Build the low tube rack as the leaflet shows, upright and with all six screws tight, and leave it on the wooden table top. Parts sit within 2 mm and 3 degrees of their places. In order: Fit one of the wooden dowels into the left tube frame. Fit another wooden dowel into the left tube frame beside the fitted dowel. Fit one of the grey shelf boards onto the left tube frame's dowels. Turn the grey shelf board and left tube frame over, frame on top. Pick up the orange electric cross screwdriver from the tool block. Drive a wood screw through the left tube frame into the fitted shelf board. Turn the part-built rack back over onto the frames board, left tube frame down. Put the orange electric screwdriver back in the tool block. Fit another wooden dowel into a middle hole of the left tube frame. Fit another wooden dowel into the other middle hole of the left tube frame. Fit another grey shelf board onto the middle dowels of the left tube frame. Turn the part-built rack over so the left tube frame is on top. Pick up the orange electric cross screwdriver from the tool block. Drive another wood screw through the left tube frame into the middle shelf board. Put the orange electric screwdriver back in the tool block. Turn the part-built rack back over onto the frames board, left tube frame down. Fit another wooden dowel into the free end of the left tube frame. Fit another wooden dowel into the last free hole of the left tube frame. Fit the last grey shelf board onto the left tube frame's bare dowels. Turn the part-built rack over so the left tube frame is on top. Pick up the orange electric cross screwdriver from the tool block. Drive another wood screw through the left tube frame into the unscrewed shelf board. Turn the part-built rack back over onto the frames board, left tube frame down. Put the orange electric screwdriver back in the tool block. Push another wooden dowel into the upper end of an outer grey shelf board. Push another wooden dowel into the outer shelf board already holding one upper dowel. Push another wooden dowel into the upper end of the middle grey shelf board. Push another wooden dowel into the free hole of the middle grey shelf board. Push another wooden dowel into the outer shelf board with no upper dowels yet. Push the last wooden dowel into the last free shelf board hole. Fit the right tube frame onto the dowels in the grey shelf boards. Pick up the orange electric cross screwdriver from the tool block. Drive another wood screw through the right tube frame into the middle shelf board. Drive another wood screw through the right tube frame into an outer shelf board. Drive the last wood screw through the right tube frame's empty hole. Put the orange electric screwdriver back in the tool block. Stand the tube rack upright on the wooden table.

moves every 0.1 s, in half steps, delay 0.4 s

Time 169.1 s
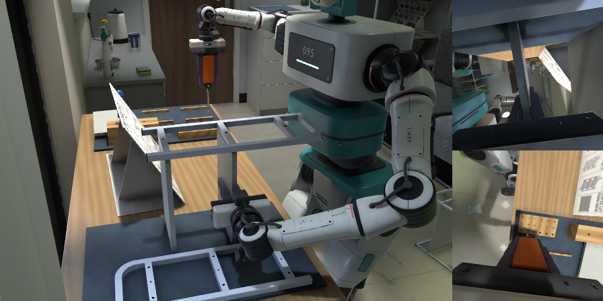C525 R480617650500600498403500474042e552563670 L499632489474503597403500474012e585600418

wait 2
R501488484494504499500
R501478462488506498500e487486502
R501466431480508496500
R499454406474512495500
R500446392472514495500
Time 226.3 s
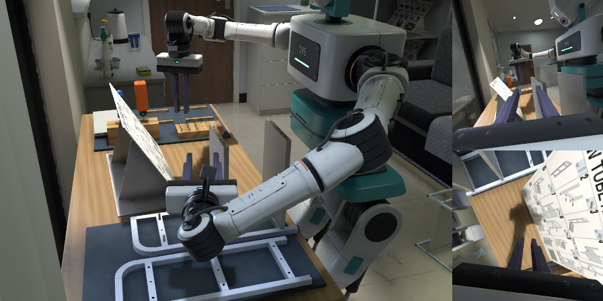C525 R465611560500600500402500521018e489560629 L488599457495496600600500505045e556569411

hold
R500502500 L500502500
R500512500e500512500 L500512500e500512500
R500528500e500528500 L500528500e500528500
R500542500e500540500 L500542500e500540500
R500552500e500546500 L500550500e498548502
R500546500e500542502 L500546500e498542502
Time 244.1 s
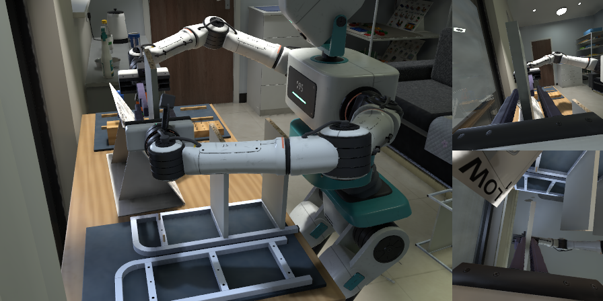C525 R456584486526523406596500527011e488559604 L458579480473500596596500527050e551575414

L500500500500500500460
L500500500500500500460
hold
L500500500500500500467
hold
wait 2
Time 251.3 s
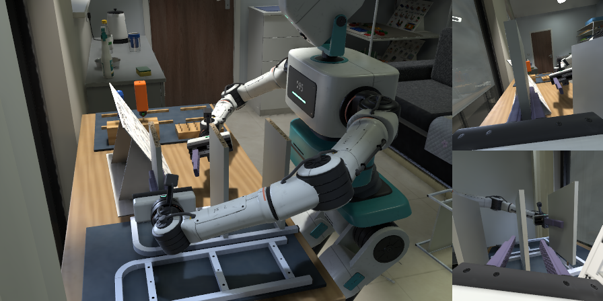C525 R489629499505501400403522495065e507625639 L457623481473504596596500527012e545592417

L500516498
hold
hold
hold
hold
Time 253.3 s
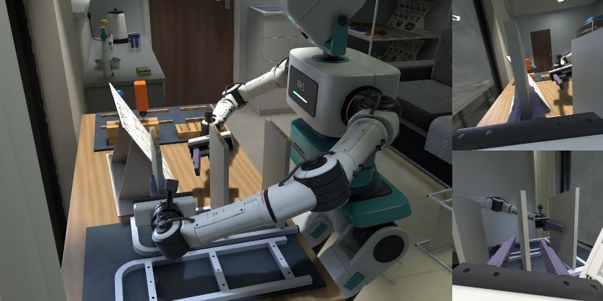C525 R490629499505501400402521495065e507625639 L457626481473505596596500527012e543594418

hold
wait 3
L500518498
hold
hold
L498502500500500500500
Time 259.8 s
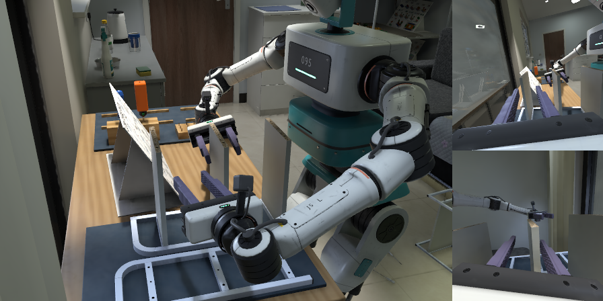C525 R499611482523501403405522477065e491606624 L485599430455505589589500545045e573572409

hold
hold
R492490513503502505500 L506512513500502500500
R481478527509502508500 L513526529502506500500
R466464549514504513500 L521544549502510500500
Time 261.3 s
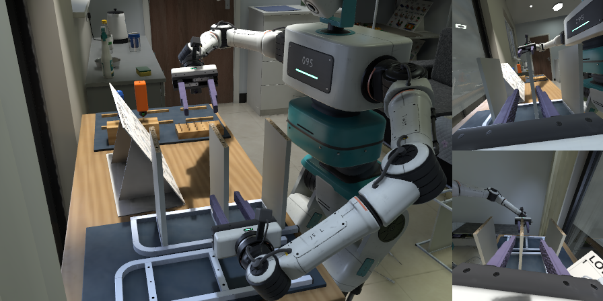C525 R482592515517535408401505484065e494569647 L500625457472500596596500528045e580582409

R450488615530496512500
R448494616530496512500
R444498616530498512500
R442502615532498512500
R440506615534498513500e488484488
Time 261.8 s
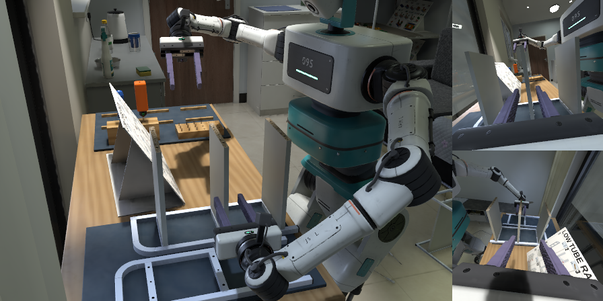C525 R469586547514559420402499482065e506566656 L501628461474499596597500526045e578584410

R436510614537498511500e482482486
R434514614537498511500e479484484
R430522611539498509500
R429528609541498510500
R426534604541498508500
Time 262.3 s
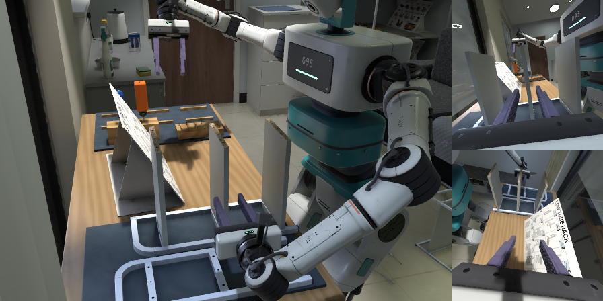C525 R454586579507580441402493480065e506564657 L501628460474500596596500526045e578584410

R424540602542500506500
R425546594542498504500
R432548581540498501500
R449540557533498500500
R467528536522498500500e480490476
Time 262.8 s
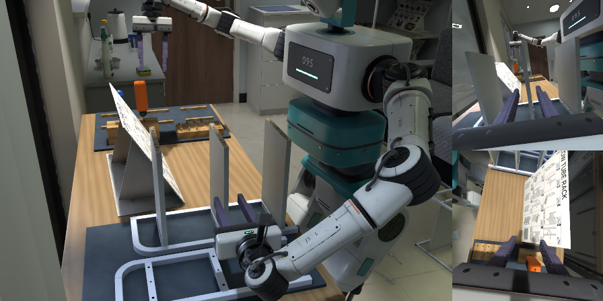C525 R434593609500596472403493476065e499560651 L501628461474500596596500526045e578584410

R482514519512498500500
hold
hold
hold
R500502500
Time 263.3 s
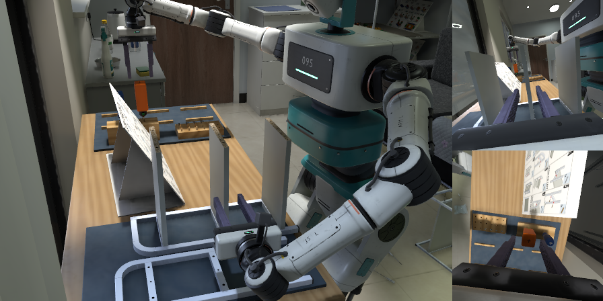C525 R421602625500600499403500474065e491557642 L501628460474500596596500526045e578584410

hold
hold
hold
R500510500 L498502512
R500522500 L495502528498498500500
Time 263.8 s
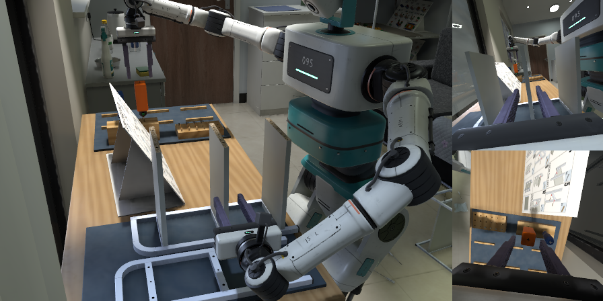C525 R420603626500600500404500474065e490557641 L501628460474500596596500526045e578584410

R500540502 L490502545
R502556502 L485500556
R500568500 L483500568
R500576500 L481500570
R500578500 L481500570
R500578500 L481500568
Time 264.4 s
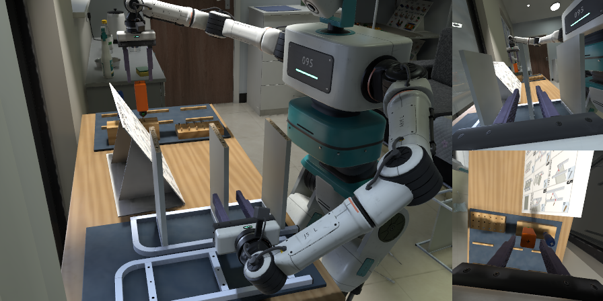C525 R420608626500600500404500474065e491559642 L500628466473500596596500527045e578584410

R500568500 L484502552
R500556500 L489502537
R500538500 L495500517500498500500
R500524500 L499498506
R500510500
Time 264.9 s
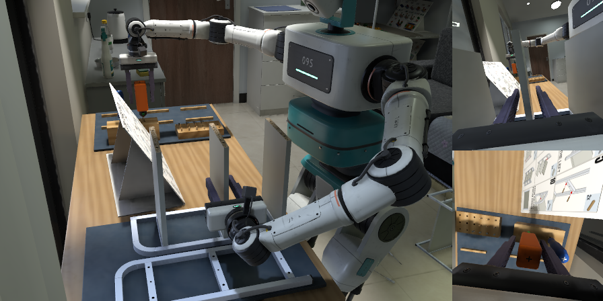C525 R420628626500600500404500474065e493565645 L495628485473500596596500527045e574585412

hold
hold
hold
hold
R500500500500500500460 L500500500500500500460
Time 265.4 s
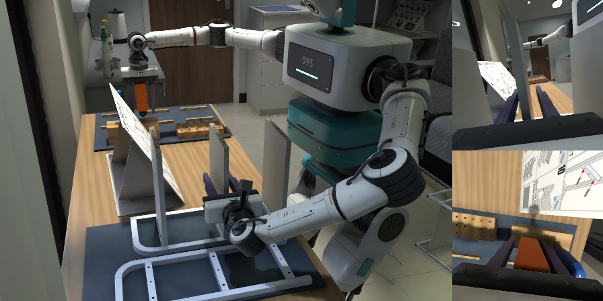C525 R420638626500600500404500474065e493568645 L494629490472500596596500528045e573586413

R500500500500500500460 L500500500500500500460
R500500500500500500460 L500500500500500500460
hold
L500500500500500500472
R500500500500500500460
R500500500500500500490
R500500500500500500490
R500498500500500500490 L500498500
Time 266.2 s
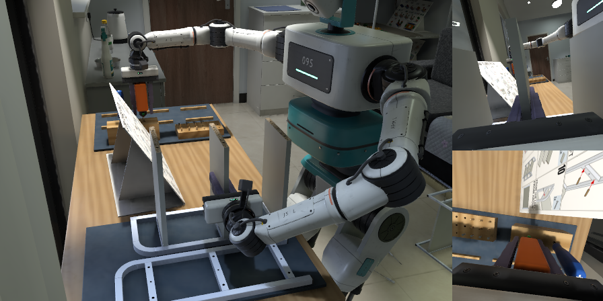C525 R420638626500600500404500474042e493568645 L494629490473500596596500527012e573586413

R500492500 L498494500
R500480500 L500484500e501486496
R500468500 L500470502499498504500
R502456500 L501444504495500513500
R502444500 L506418509491502527500
R504438501 L508394512488504541500
R508434501498500500500 L510384512486506552500
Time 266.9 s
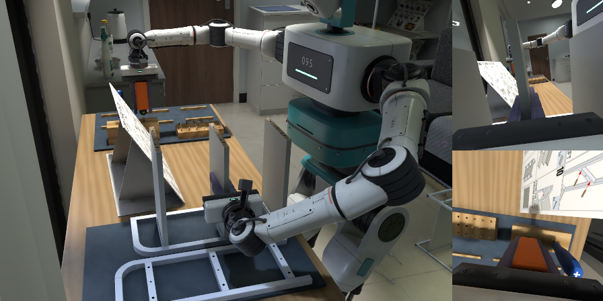C525 R420635626500600500404500474042e493567645 L494628490472501596596500528012e573585412

R522436504494498499500 L510388512485506558500
R543446512493496497500 L506400509485504560500e522472492
R568466519491494496500 L503410507484502562500e515476495
R587488522488494498500 L501422504484502562500e509482498
R598508529492498500500 L500436502485504560500e504488499
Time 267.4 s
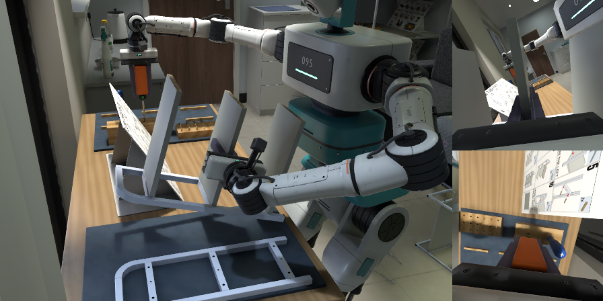C525 R421620626500600499404500474042e493564645 L495604493474503596590535524012e580575408

R602524531496504501500e551514534 L498446500485504560500e500496500
R602526533500506500500e540510524 L494456499486502563500e500504500
R603518538504506503500 L494466497488500563500e502506500
R601504545507504505500 L494476497486500563500
R590490550508502500500 L494484497486500563500
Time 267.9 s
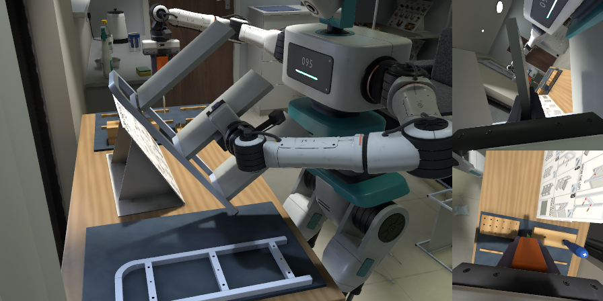C525 R443616632501600492404498471042e509566658 L495584494475504597556582511012e583570407

R569484543507500497500 L493496497486500563500
R547484533505500497500e545486508 L493506495486500563500
R527488521504500499500 L495514495486500565500
R513494508 L494524497486500565500
L493536497486498563500
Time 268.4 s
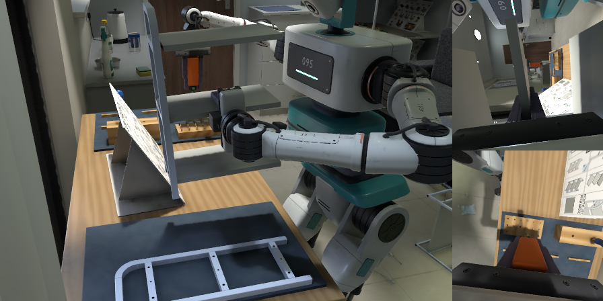C525 R468618644499600498403499474042e535571668 L493578493474501597500600499012e583572407

R500498500 L493544495485498560500
L495554495485498560500e496536509
L495566495485498560500e496538511
L497578495483500560500e493546515
L497588495481500559500e492550519
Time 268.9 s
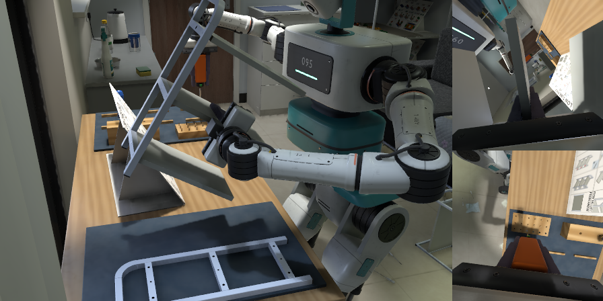C525 R473616647500600500403500474042e542569669 L491586492474499596443581486012e582581409

L495594495483498558500e494550521
L495598495484498554500e489550524
L497590495486500544500e487544524
L498568498489500528500e490532521
L500546500493500513500e493518513
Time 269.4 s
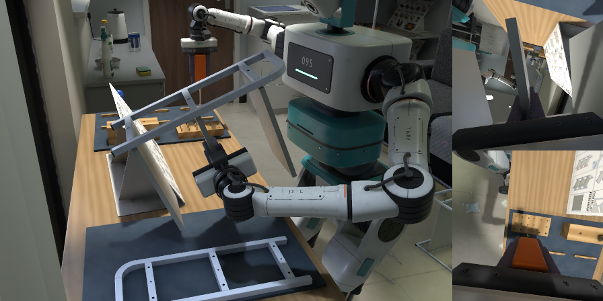C525 R473616647500600500403500474042e542569669 L490609490474498597408532476012e581594413

L500524500497500504500
L500512500
L502504500
L502502502
L502500502
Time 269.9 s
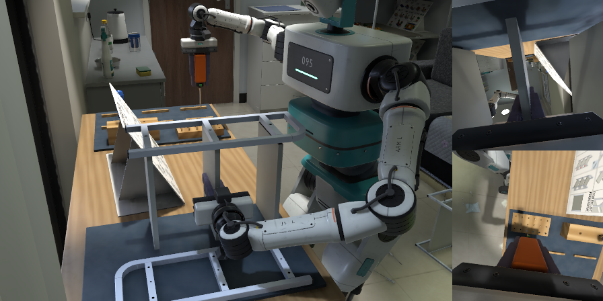C525 R473616647500600500403500474042e542569669 L489629489475500597403500475012e578605419

hold
hold
hold
hold
R504498501
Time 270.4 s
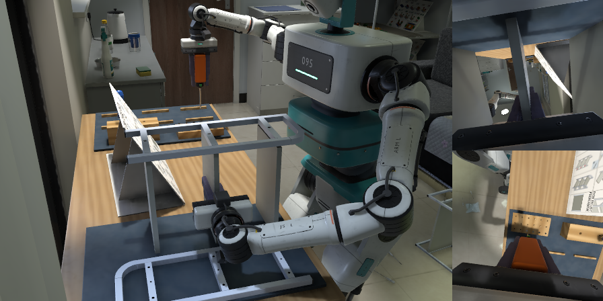C525 R473616647500600500403500474042e542569669 L489631489475500597403501475012e577606420

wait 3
R502508502
R501518504498500500500
R503530505e512488502
R503538505498500500500e512486500
R503538505498500500500
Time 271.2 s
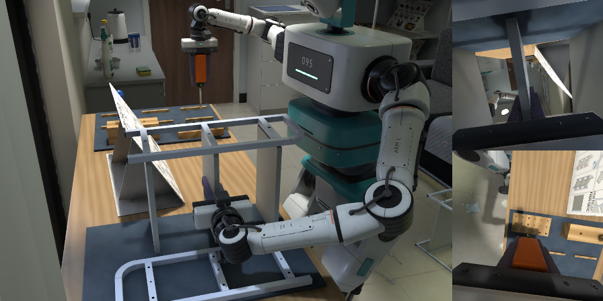C525 R473617647500600500403500474042e543569670 L489631489475500597403501475012e577606420

R501532504498500500500
R502522502
R502516500
R502514500
R500510500
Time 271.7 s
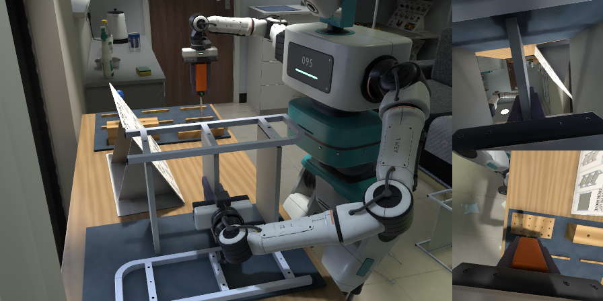C525 R473626649501600498403500474042e545567670 L489631489475500597403502475012e577606420

R500506500
R500508500
R502508502
hold
R502504502
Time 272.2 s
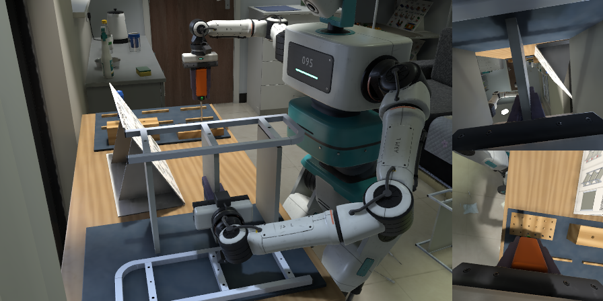C525 R474630649501600498403500474042e546567670 L489631489475500597403501475012e577606420

R502496500
R502478500
R502464500
R500454500
R500450500
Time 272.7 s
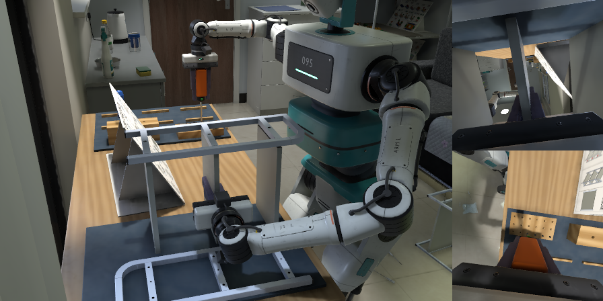C525 R473631649501600498404500474042e546567670 L489631489475500597403502475012e577606420

R500458500
R502468500e492508500
R502482500e494508499
hold
hold
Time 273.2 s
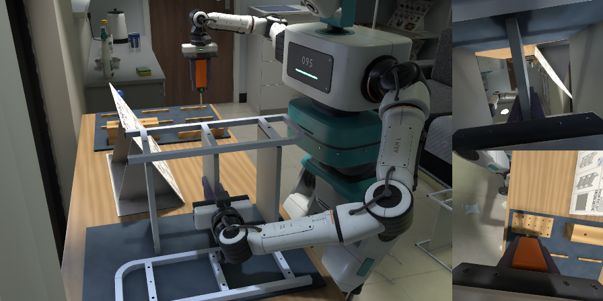C525 R474620649501600498403500474042e545566670 L489631489475500597403502475012e577606420

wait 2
R500508500
R500518500
R500530500
R500536500
R500534500
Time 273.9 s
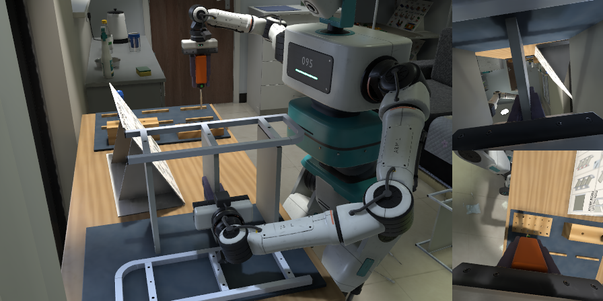C525 R474618649501600498403500474042e544567670 L489631489475500597403502475012e577606420

R500526500
R500518500
R502512500
R502508500
R502506500
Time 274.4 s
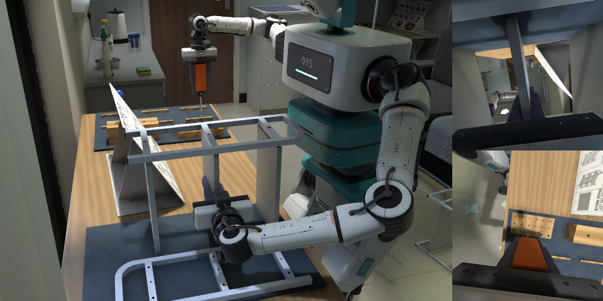C525 R473626648501600498403500474042e545567670 L489631489475500597403502475012e577606420

R500504498
hold
hold
hold
R498498500
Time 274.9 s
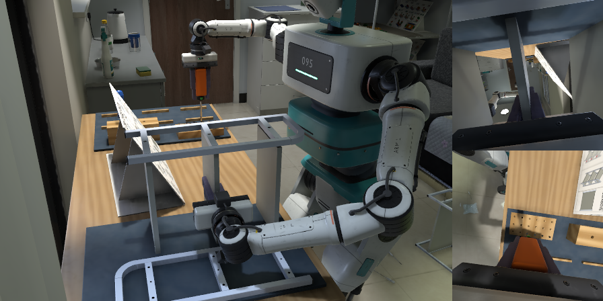C525 R473630648501600498403500474042e545566670 L489631489475500597403502475012e577606420

R498498502
R499498504
hold
R501498504
R504498503
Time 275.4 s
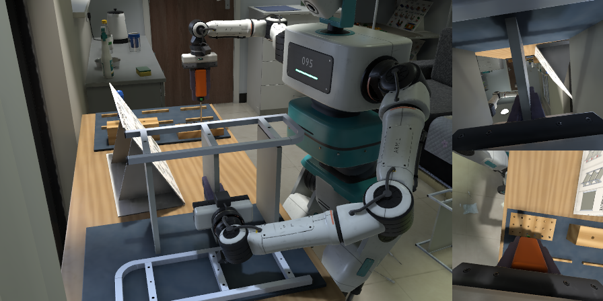C525 R473631648501600498403500474042e545566670 L489631489475500597403502475012e577607420

hold
R504498501
R504498499
R504498499
R503498496
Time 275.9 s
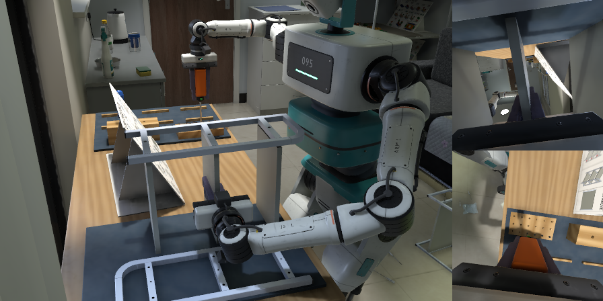C525 R473631649501600497404500474042e545566670 L489631489475500597403502475012e577607420

hold
R500500498
R498500500
R498502502
R499504504
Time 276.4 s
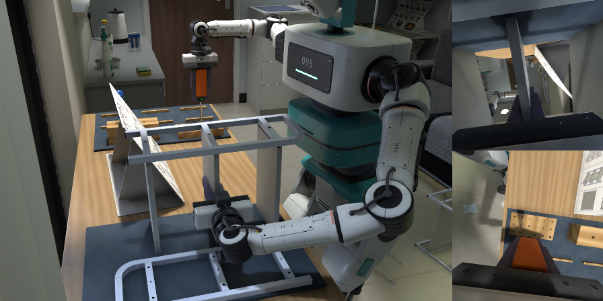C525 R474631648500600498403500474042e546566670 L489631489475500597403502475012e577607420

hold
hold
R500498500
R502490500
R500478500e500510502
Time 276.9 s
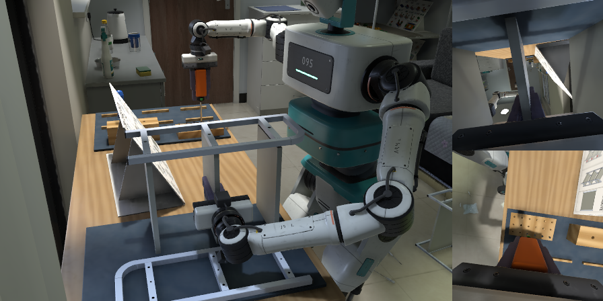C525 R473631648501600498404500474042e545566670 L489631489475500597403502475012e577607420

R500466500e498510498
R500456500e496498497
R502452500e494496499
R502458500
R500468502
